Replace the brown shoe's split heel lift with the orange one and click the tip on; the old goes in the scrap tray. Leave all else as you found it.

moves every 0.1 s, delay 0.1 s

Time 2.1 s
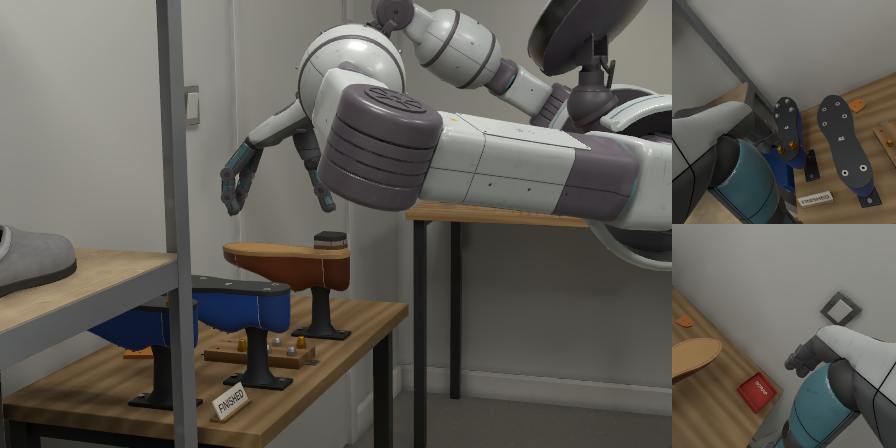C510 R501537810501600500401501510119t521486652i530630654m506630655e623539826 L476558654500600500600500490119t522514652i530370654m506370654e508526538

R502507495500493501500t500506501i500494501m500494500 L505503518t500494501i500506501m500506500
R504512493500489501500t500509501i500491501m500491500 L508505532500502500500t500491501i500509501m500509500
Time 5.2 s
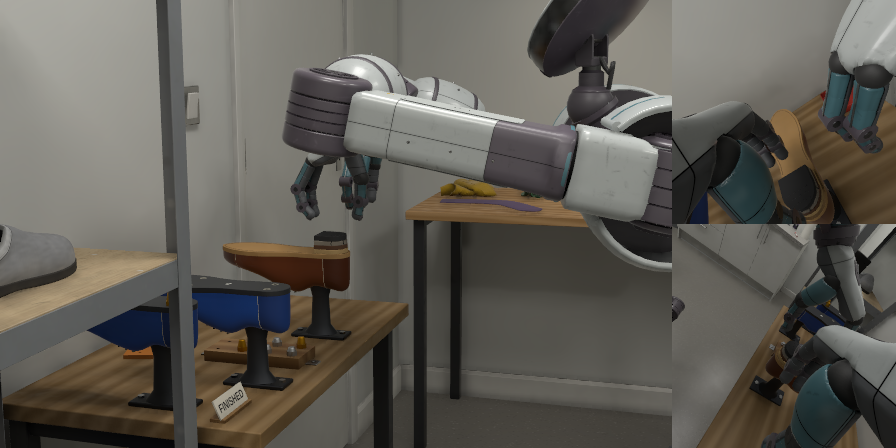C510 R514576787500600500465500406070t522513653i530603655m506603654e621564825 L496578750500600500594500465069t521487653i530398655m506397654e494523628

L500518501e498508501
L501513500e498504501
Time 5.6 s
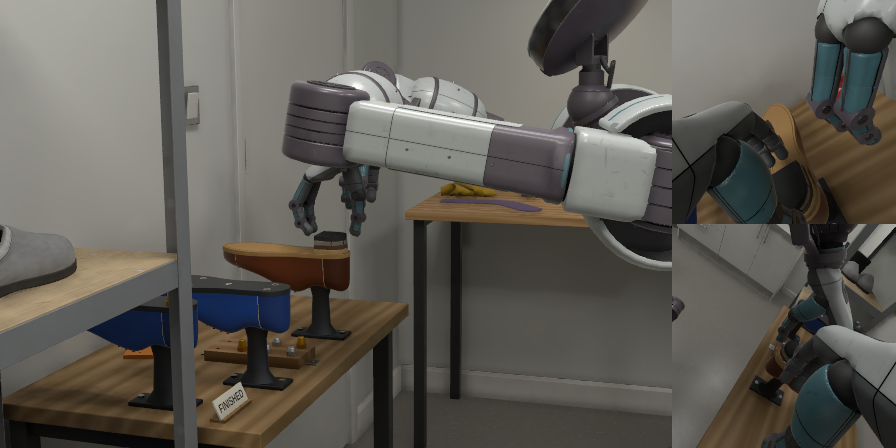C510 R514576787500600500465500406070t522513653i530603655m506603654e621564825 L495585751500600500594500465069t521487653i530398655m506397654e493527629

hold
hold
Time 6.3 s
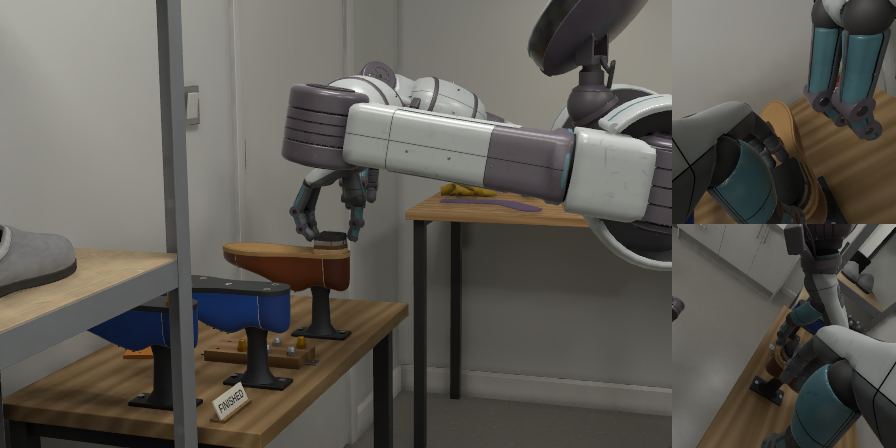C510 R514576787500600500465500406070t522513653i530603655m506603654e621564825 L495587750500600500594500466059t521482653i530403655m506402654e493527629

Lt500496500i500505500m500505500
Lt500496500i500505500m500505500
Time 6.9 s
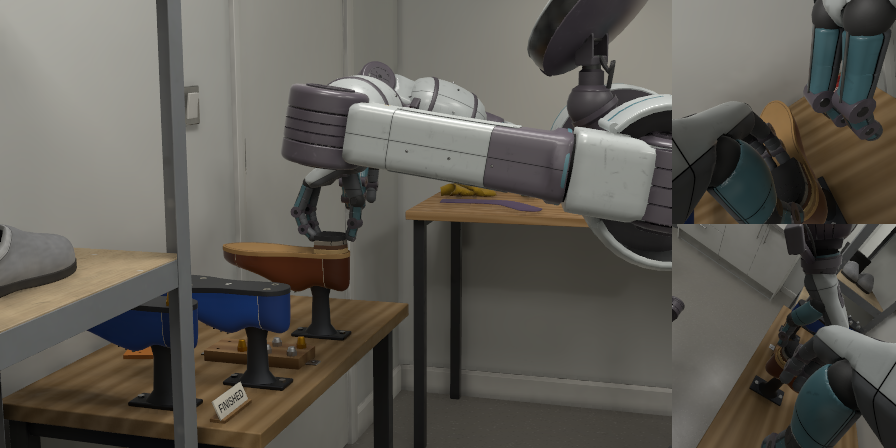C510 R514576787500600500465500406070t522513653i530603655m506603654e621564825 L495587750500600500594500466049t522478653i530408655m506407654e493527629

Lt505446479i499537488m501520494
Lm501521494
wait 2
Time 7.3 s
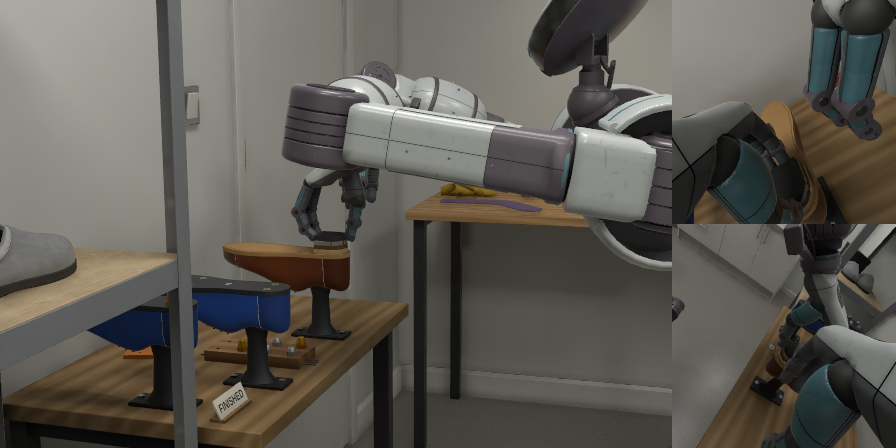C510 R514576787500600500465500406070t522513653i530603655m506603654e621564825 L495587750500600500594500466048t522476653i529408654m506408654e493527629

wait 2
L499500499
L499499499500499500500
hold
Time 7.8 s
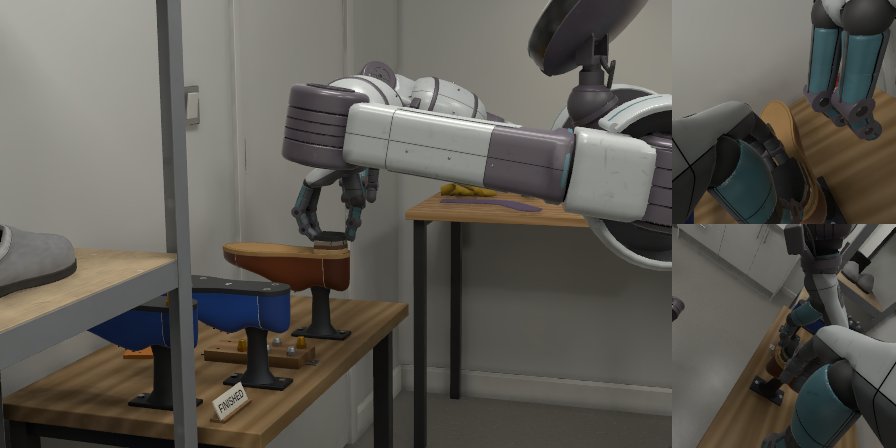C510 R514576787500600500465500406070t522513653i530603655m506603654e621564825 L495587750500600500594500466048t522476653i529408654m506408654e493527629

hold
L499498499500500500500
L499496499
L499493499
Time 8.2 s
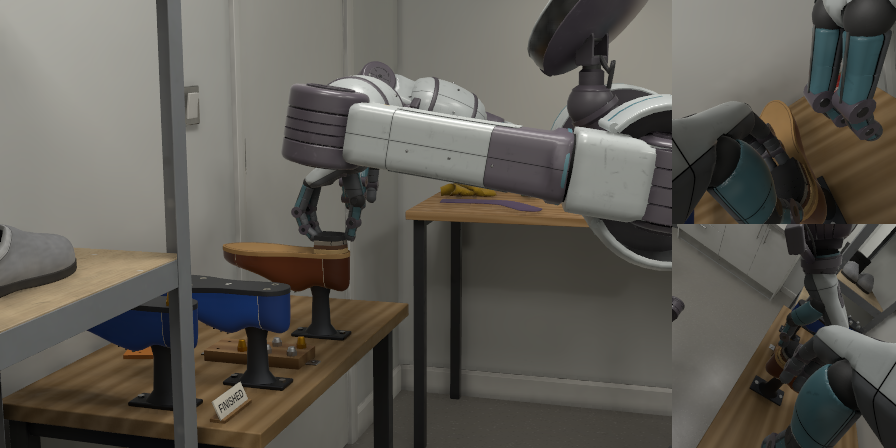C510 R514576787500600500465500406070t522513653i530603655m506603654e621564825 L495587750500600500594500466048t522476653i529408654m506408654e493527629

L499490499
L500487499
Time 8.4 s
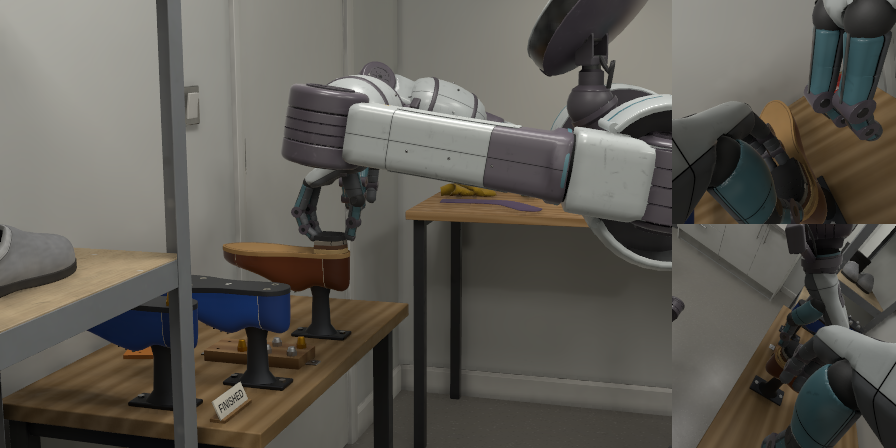C510 R514576787500600500465500406070t522513653i530603655m506603654e621564825 L495587750500600500594500466048t522477653i529408654m506408654e493527629

L501491499
L501492500
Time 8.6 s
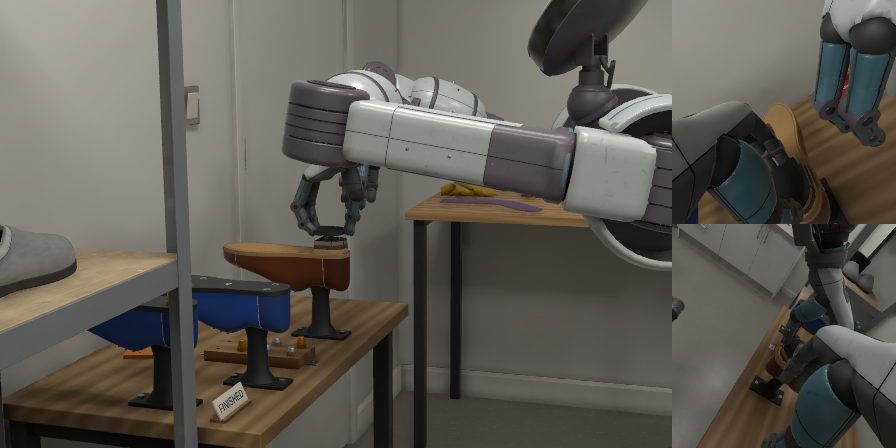C510 R514576786500600500465500406070t522513653i530603655m506603654e621564825 L495584750500600500594500467048t521477653i528408654m506408654e493526629

L500492501
L500492501
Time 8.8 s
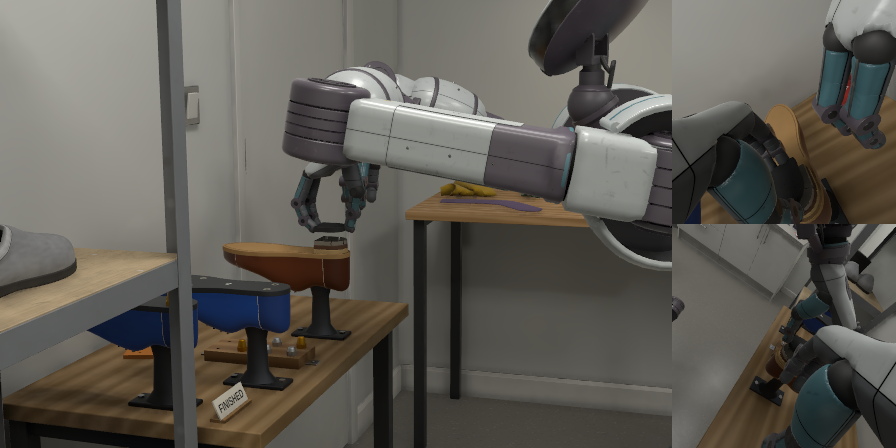C510 R514576786500600500465500406070t522513653i530603655m506603654e621564825 L495582750500600500594500467048t521477653i528408654m506408654e493525629

L500493500
L500495500
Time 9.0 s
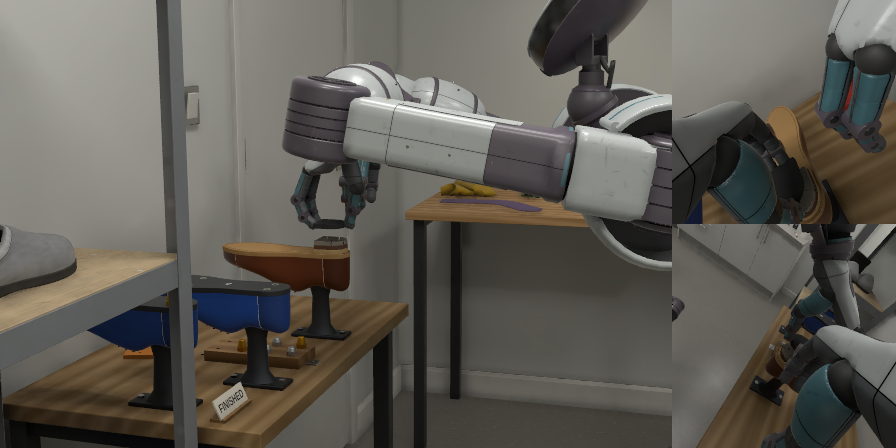C510 R514576787500600500465500406070t522513653i530603655m506603654e621564825 L495581750500600500594500467048t521477653i528408654m506408654e494525629

hold
hold
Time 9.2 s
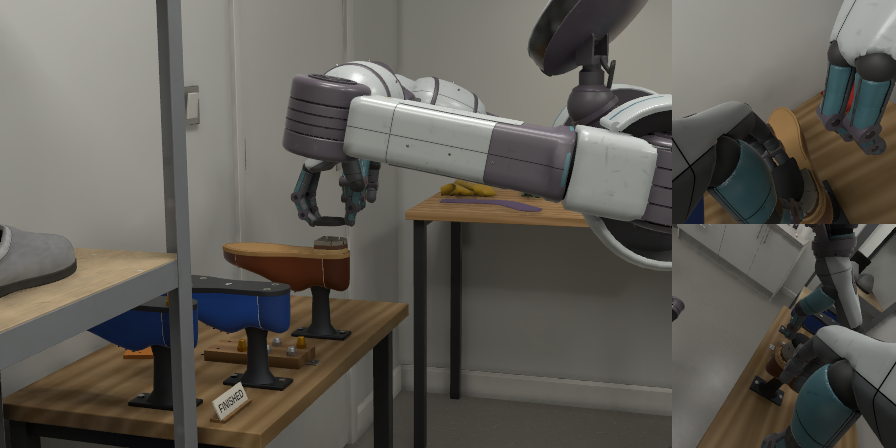C510 R514576787500600500465500406070t522513653i530603655m506603654e621564825 L495580750500600500594500467048t521477653i528408654m506408654e494524629

hold
hold
Rt500499500i500501500m500501500 L496498492500501500500e498497489
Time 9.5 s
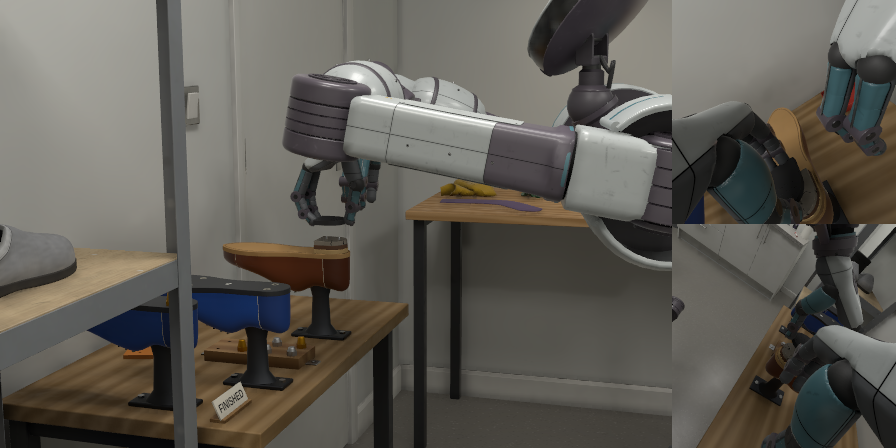C510 R514576787500600500465500406070t522513653i530603655m506603654e621564825 L495579750500600500594500467048t521477653i528408654m506408654e494524629

R500500499 L491495482500503500500e496495478
R497499493m500501500 L483492470500505500500e493497462
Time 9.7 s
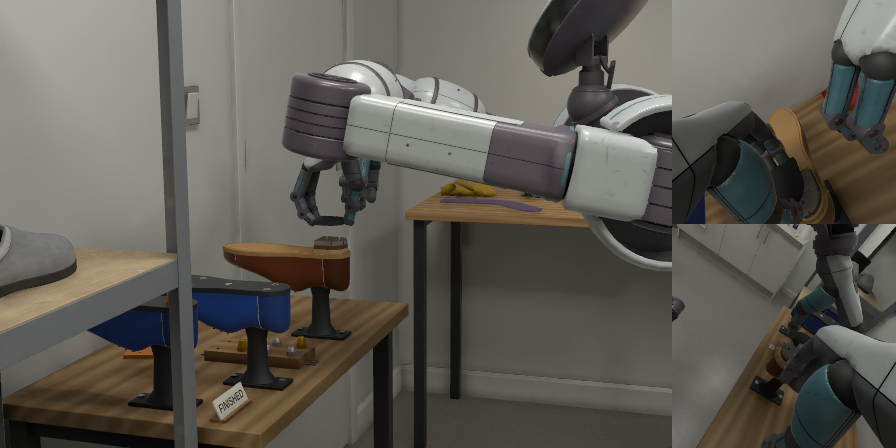C510 R514576787500600500465500406071t521513653i530603655m506603654e621564825 L494579749500600500594500466048t521477653i528408654m506408654e494524628

R493499486m500501500 L479491462500507500500e492501452
R491500482e501462504 L480494463500506500500e493503455
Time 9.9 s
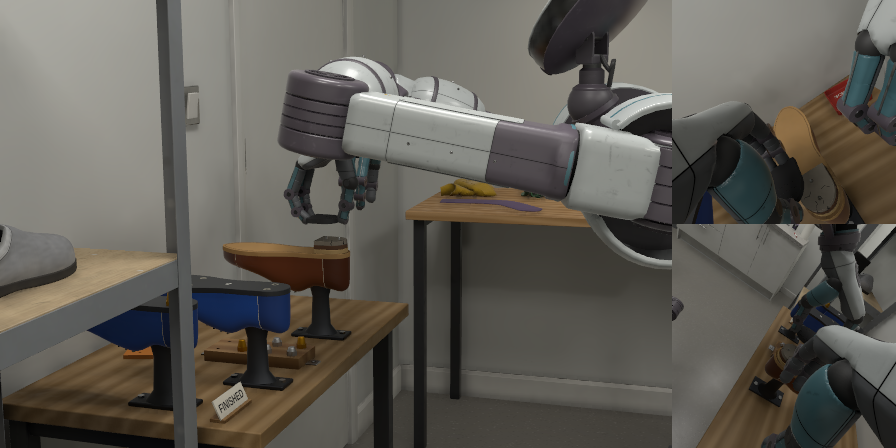C510 R513576785500600500465500406071t521512653i530604655m506604654e621563825 L491577742500600500592500462048t521477653i528408654m506408654e492523621

R491499483e506443503 L483495470500505500500e497501462
R492498485 L487496476500505499500
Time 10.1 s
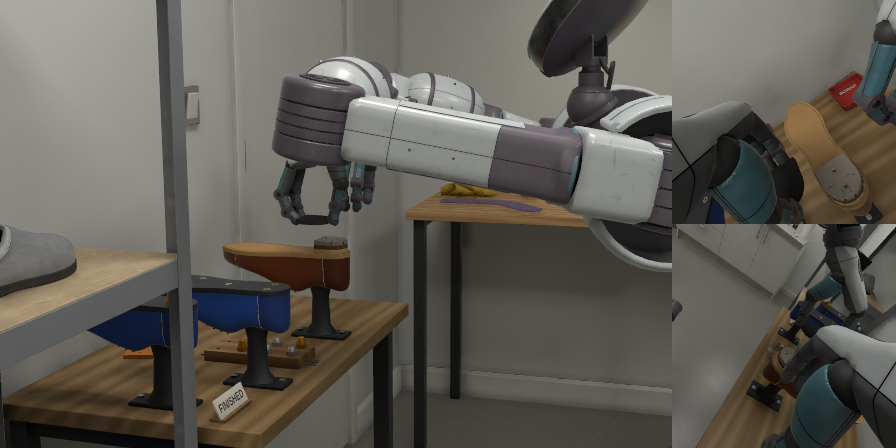C510 R511576781500600500465500406072t522512653i530604655m506604654e621557826 L487576735499600500591501458048t521477653i528408654m506408654e491524612

R492500485e502435497 L488497477500505499500
R488501480 L485497473500505500500
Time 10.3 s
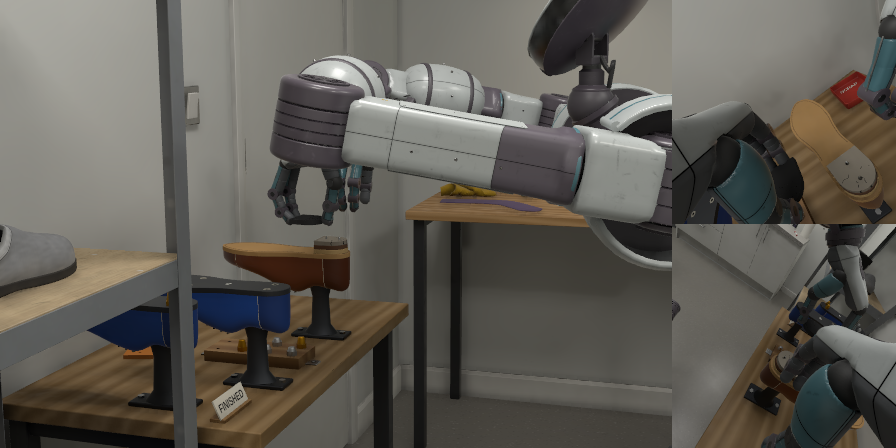C510 R510576778500600500465500406072t522512653i530604655m506604654e622543826 L484576730500600500589500455048t521477653i528408654m506408654e490524605

R484501474e495463497 L481497467500505500500t504446479i501537488e501503461
R482503467e479454491 L478498461500506500500e502503455
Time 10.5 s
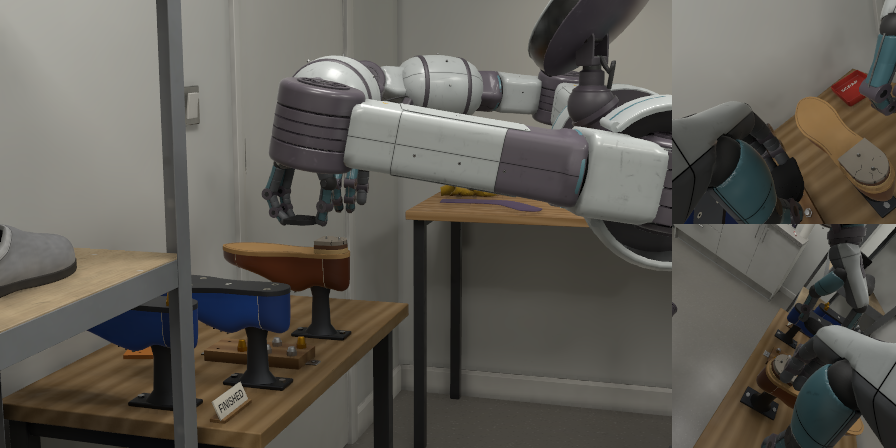C510 R508576774500600500465500406072t522512653i530604655m506604654e622529825 L481575725500600500588500452048t521477653i529408654m506408654e490525599

R479504462500499501500e473449488 L475498457500507500500e504506449
R476504457e467448485 L473498452500509500500e507509444
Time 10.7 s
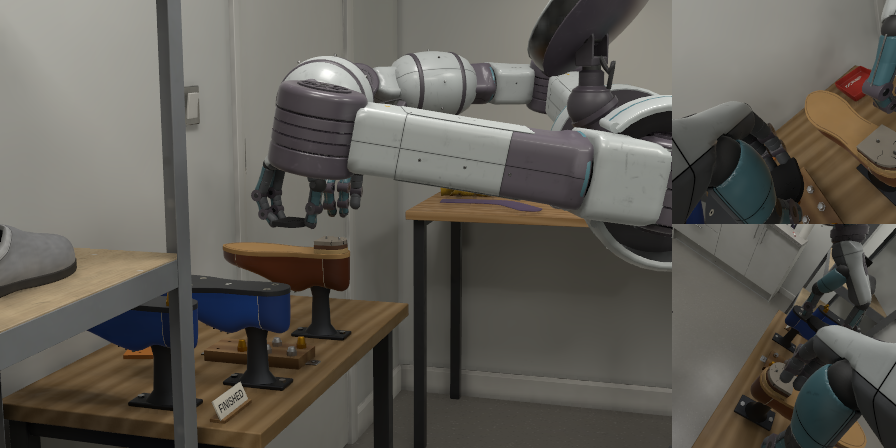C510 R504577768500600500465500406072t522512653i530604655m506604654e618522823 L477575717500600500585500448048t520477653i530409655m506407655e491525590

R479509458e466467487 L472499450500508499500e509510445
R482512465e471477489 L474501455500508499500e510510451
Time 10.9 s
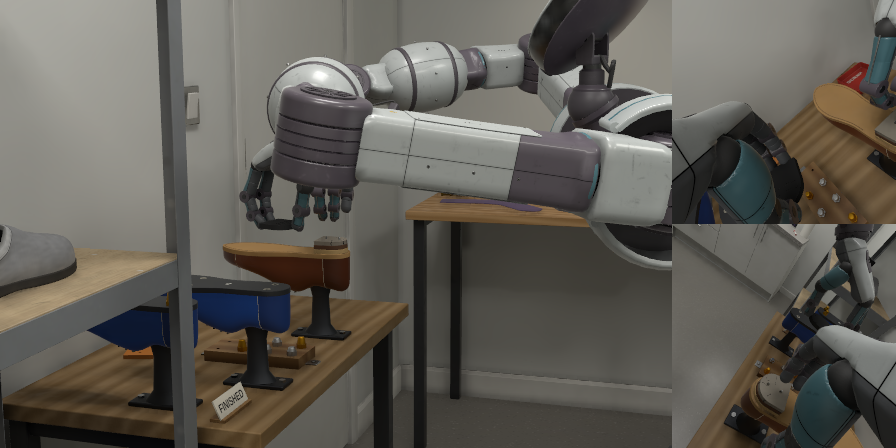C510 R499578759500600501466501406072t522512653i530604655m506604654e611510820 L472574707499600500582500443048t519477653i531409655m507407655e492527579

R488515478e479488493 L481500466500506500500
R494518489 L487500477500504500500
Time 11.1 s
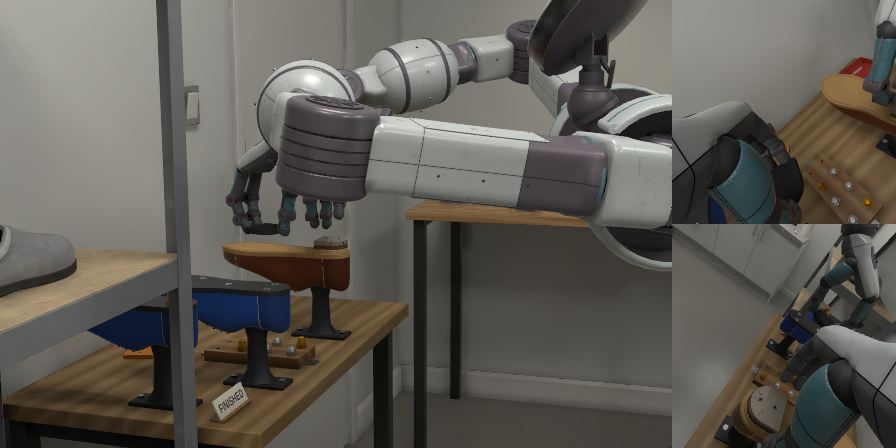C510 R496581752500600501466501406072t522512653i530604655m506604654e605505818 L466575698500600500579500438048t519477653i531409655m507407655e494529569

R498518497 L494500489500502500500
R500516500 L498501496
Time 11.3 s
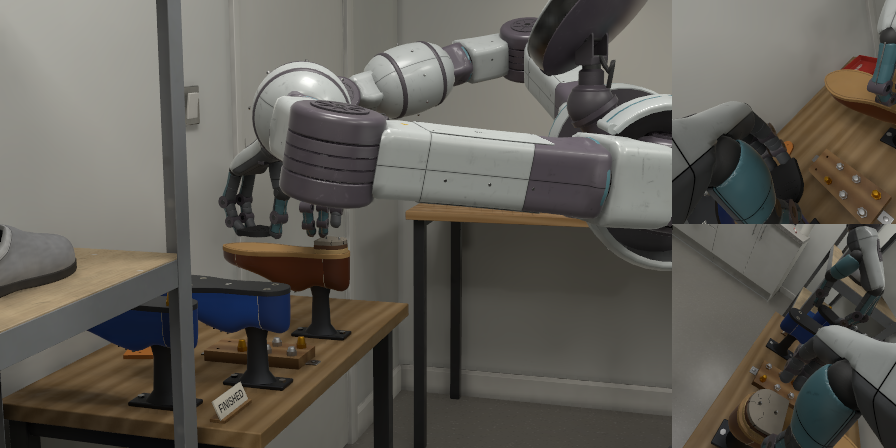C510 R495584750500600501466501406072t522512653i530604655m506604654e602504817 L464574694500600500577500437048t519477653i531409655m507407655e495530563

R500511501 Lt507446479
hold
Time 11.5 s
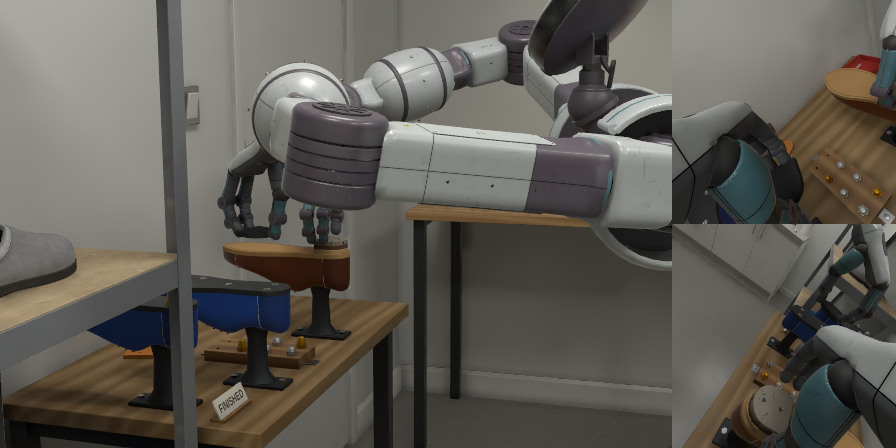C510 R495587750500600500466500406072t522512653i530604655m506604654e601505817 L464575693500600500577500436048t519477653i531409655m507407655e496531562

hold
hold
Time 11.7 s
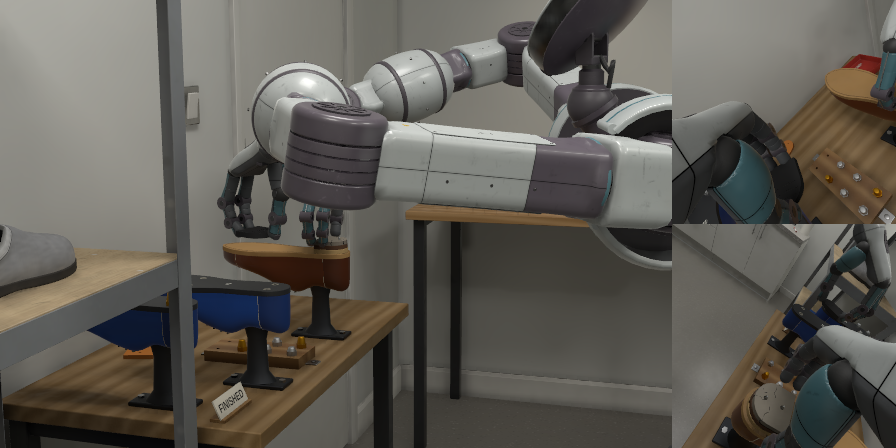C510 R495588750500600500466500406072t522512653i530604655m506604654e601505817 L464575693500600500577500436048t520477653i531409655m507407655e496531562

hold
Lt508446479
hold
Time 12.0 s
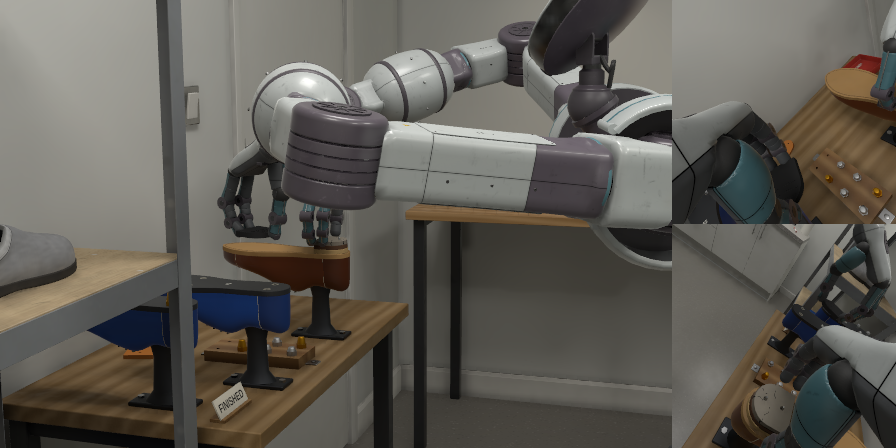C510 R495588750499600500466500406072t522512653i530604655m506604654e601505817 L464575693500600500577500436048t520477653i531409655m507407655e496531562

hold
R505503498t500503500i500497500m500497500
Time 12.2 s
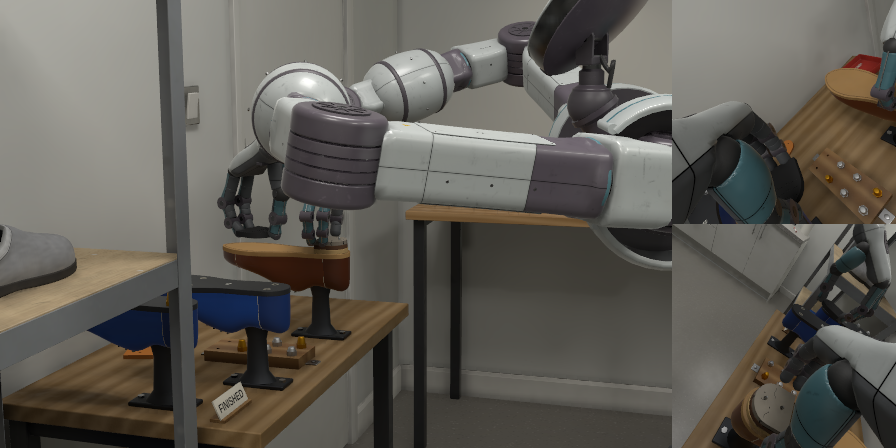C510 R495588750499600500466500406072t522512653i530604655m506604654e601505817 L464575693500600500577500436048t521477653i531409655m507407655e496531562

R509506496t500505500i500495500m500495500
R508506497t500505500i500495500m500495500
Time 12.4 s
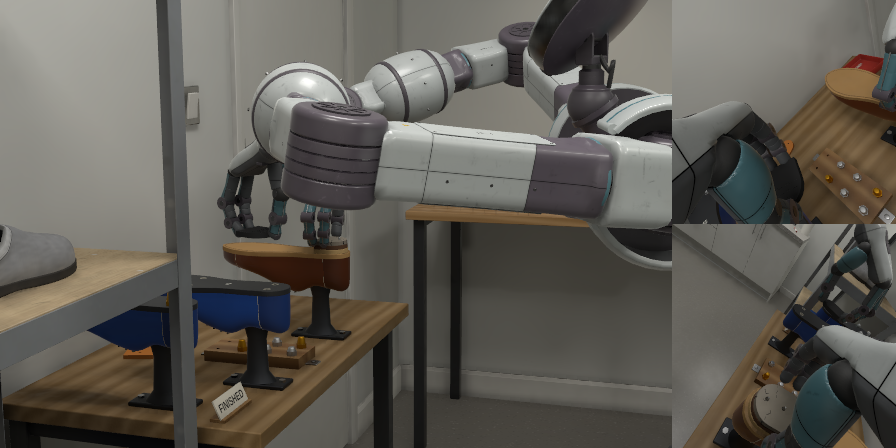C510 R496589750500600500466500406069t522513653i530602655m506603654e601506817 L464575693500600500577500436048t521477653i531409655m507407655e496531562

Rt500504500i500495500m500495500
Rt500504500i500495500m500495500
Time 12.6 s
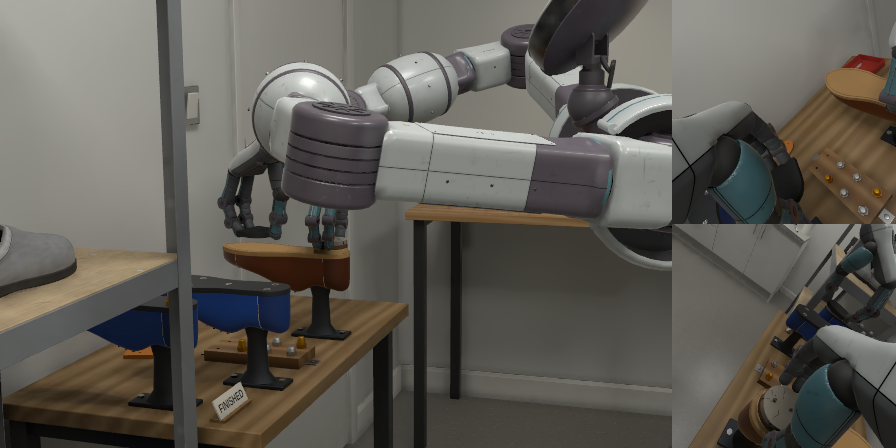C510 R497590749499600500466500406062t522517653i530599655m506599654e602507818 L464575694500600500577500436048t521477653i531409655m507407655e496531562

Rt500504500i500495500m500495500
Rt500504500i500495500m500495500
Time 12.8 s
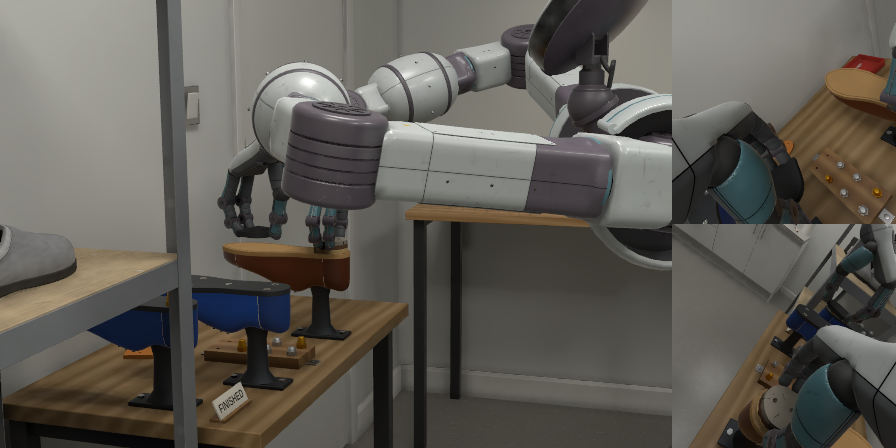C510 R497590749499600500466500406057t522519653i530596655m506596654e603507818 L464575693500600500577500436048t521477653i531409655m507407655e496531562

Rt500504500i500495500m500495500
Rt500499500i500499500m499500500 Lt508446479
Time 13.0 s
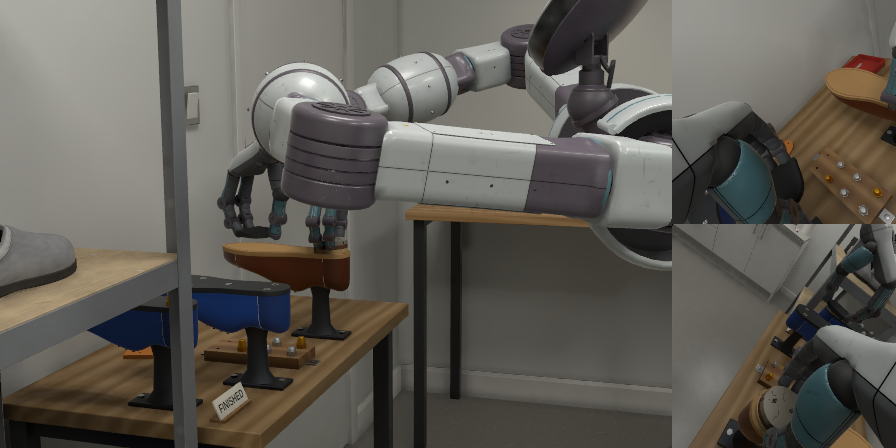C510 R497590749499600500466500406053t522521653i530593655m506594655e602507818 L464575693500600500577500436048t521477653i531409655m507407655e496531562

R500500500t500505499i500496499m500498499 L500500501
Rt500512499i500493499m500496499
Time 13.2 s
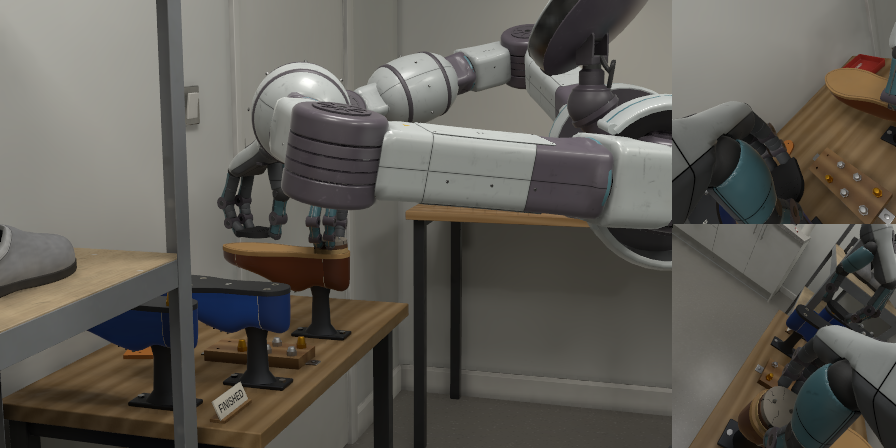C510 R497590749499600500466500406053t522520653i530593655m505594655e602507818 L464575693500600500577500436048t521477653i531409655m507408655e496531562

Rt501517497i500490498m501494498
Rt501515498
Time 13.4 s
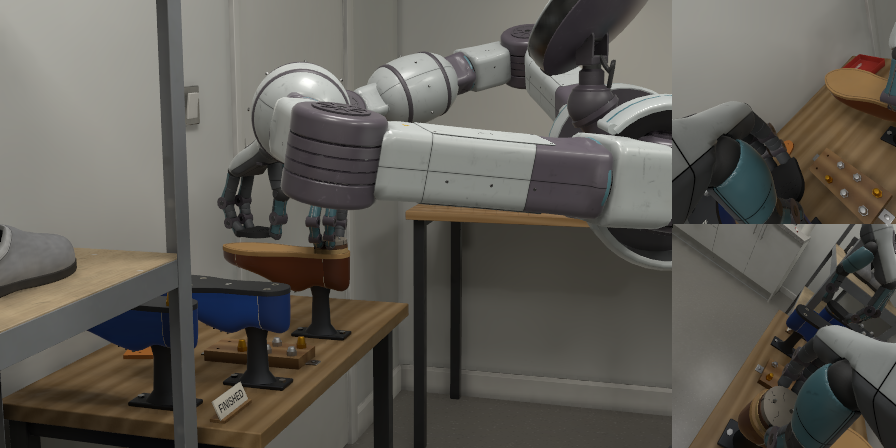C510 R497590749499600500466500406050t522522653i530592655m506593654e602507818 L464575694500600500577500436048t522477653i531409655m507408655e495531563

Rt501516498i500488498m500493499
hold
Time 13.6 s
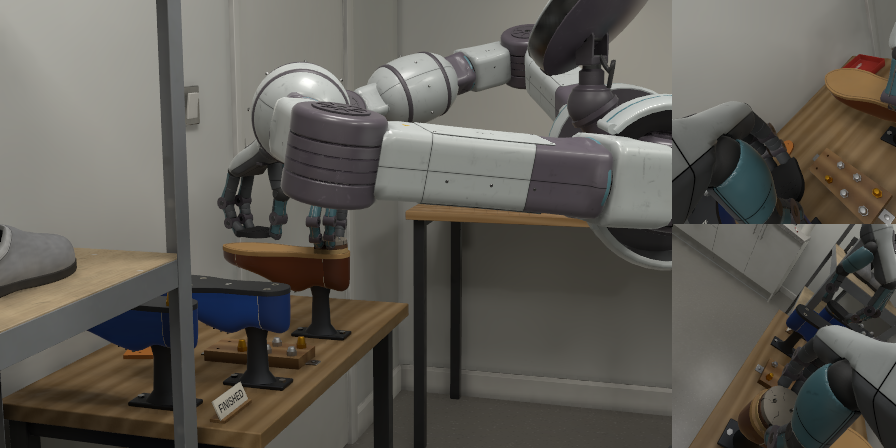C510 R497590749499600500466500406050t522523653i530592654m506593654e602507818 L464575694500600500577500436048t522477653i531409655m507408655e495531563

R500497500
R500493500t501517497
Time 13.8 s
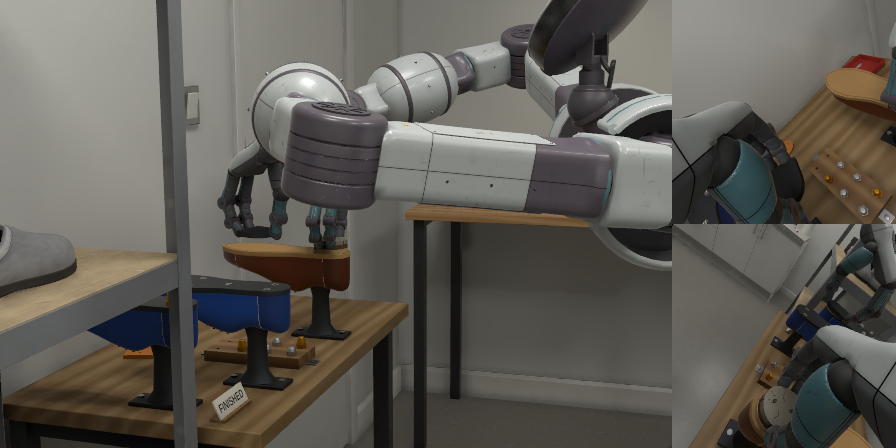C510 R497590749499600500466500406049t522522653i530591654m506593655e602507818 L464575694500600500577500436048t522477653i531409655m507408655e495531563

R500489501
R500488501
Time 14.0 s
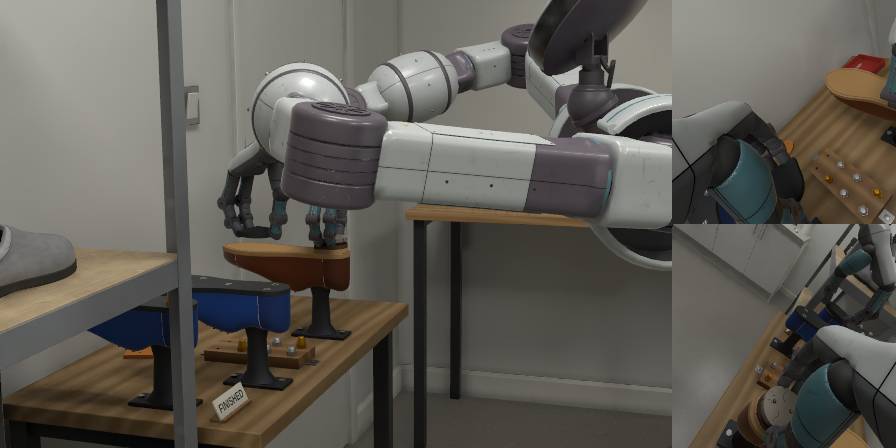C510 R497588749499600500466500406049t522522653i530591654m506593655e603507818 L464575694500600500577500436048t522477653i531409655m507408655e495531562

R498487505500502500500
R494487512500504500500e503495498
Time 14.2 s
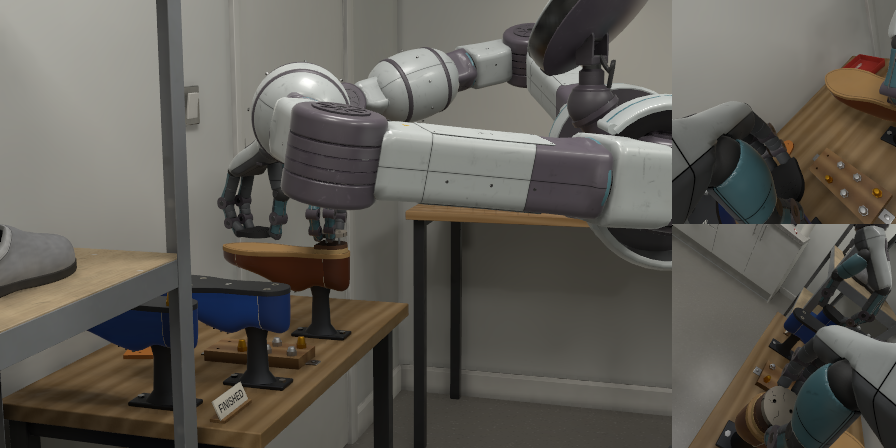C510 R497586749499600500466500406049t522523653i530591655m506593655e603506818 L464575694500600500577500436048t522477653i531409655m507408655e495531562

R488488523500507500500e504496499
R481492535500510500500e503499500
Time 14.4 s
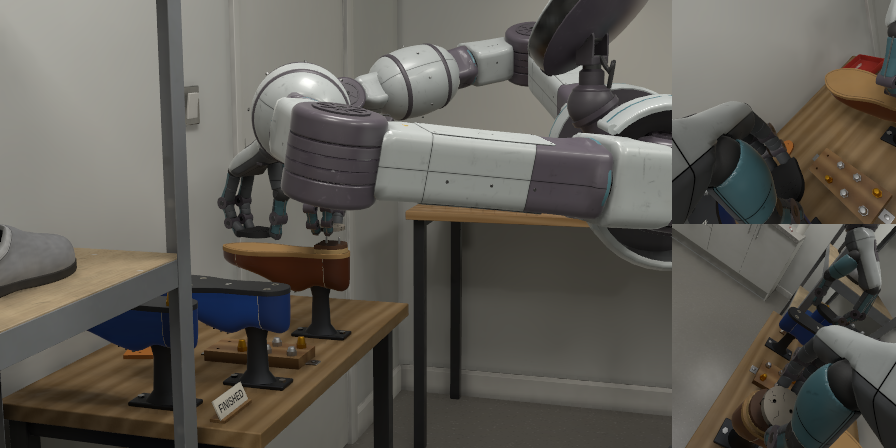C510 R496583752499600500463500407049t522523653i530591655m506593655e604506818 L464575694500600500577500436048t522477653i531409655m507408655e495531562

R476497543500513500500e500502501
R474503548500514500500e496502500
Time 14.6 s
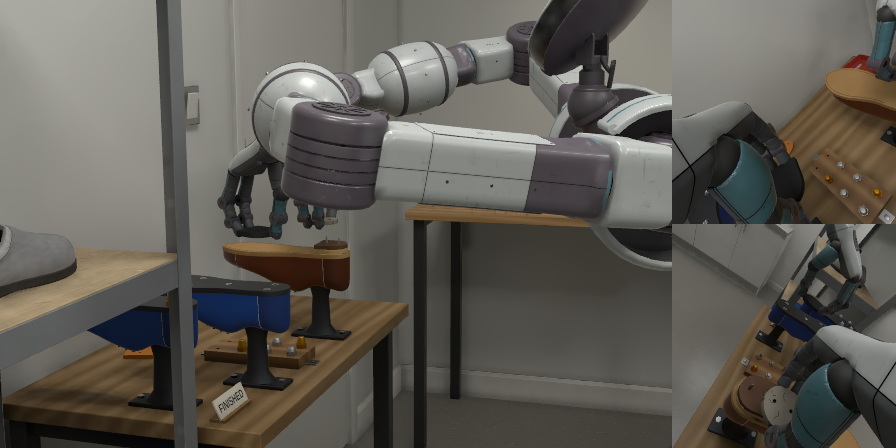C510 R492581760499600500456500410049t522523653i530591655m506593655e605505818 L464575694500600500577500436048t522477653i531409655m507408655e496531562

R472507549500514500500e493500499
R471510549500514500500
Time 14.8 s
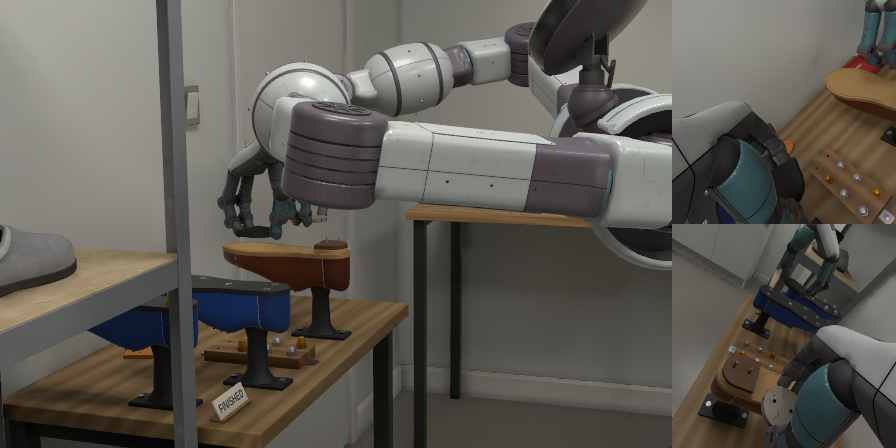C510 R486582769500600500447500415049t522523653i530591655m506593655e604506818 L464575694500600500577500436048t522477653i531409655m507408655e496531562

R470514547501514500500
R470517546501514500500
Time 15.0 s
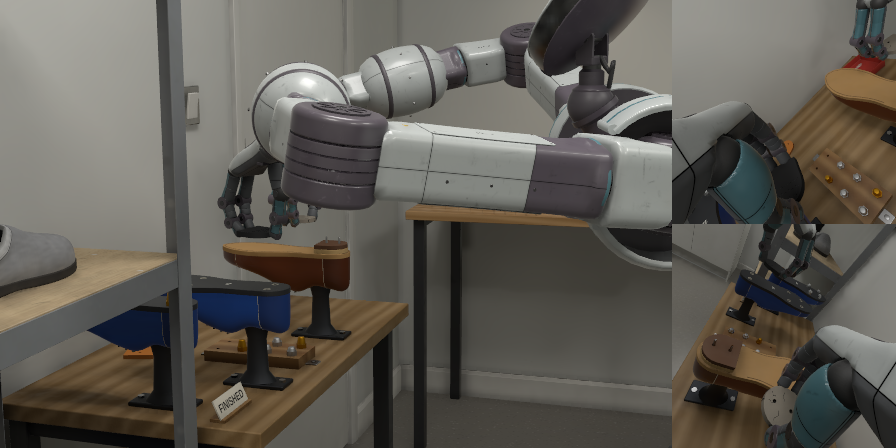C510 R480584779500600499439499421049t522523653i530591655m506593655e602506818 L464575694500600500577500436048t522477653i531409655m507408655e495531562

R470520545501515501500
R471523544501515501500e479503497
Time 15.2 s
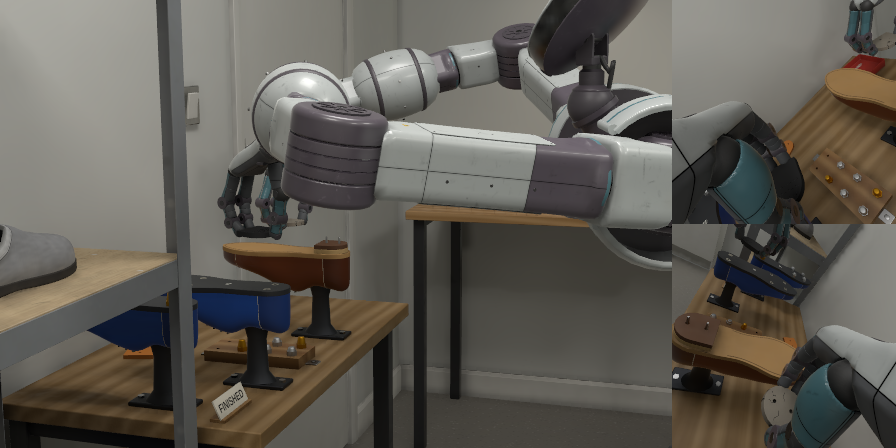C510 R474588788501600499432500427049t522523653i530591655m506593655e599507817 L464575694500600500577500436048t522477653i531409655m507408655e495531563

R471526542501514501500
R470528540501514501500e476514499
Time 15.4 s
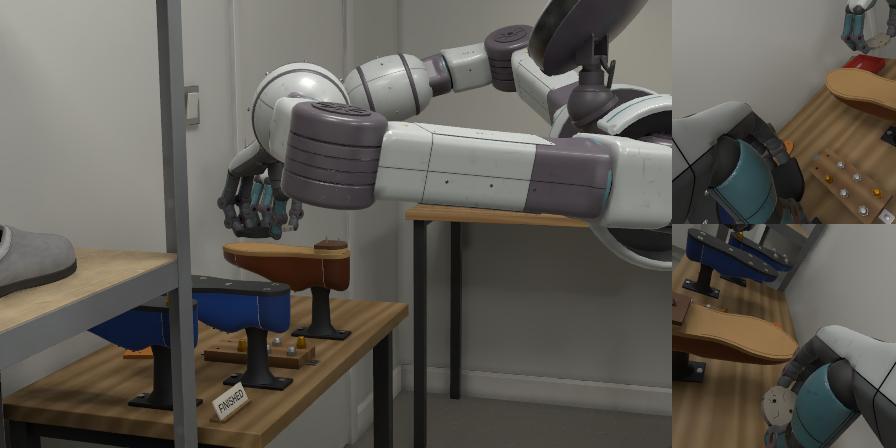C510 R468593797500600499425500434049t522523653i530591655m506593655e595508817 L464575694500600500577500436048t522477653i531409655m507408655e495531563

R470531539501514501500e477517499
R471534538501515501500e474517498
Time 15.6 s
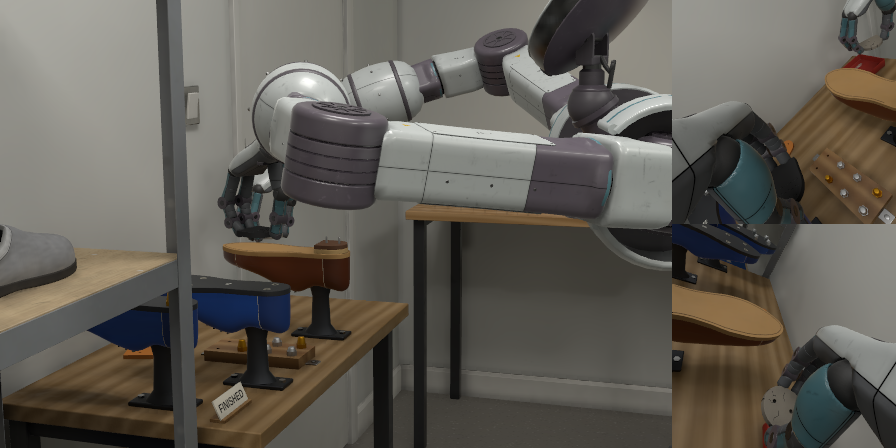C510 R462598804500600499419500442049t522523653i530591655m506593655e590510816 L464575694500600500577500436048t522477653i531409655m507408655e495531563

R472536535501515501500e475520498
R473539531501514501500e474525498
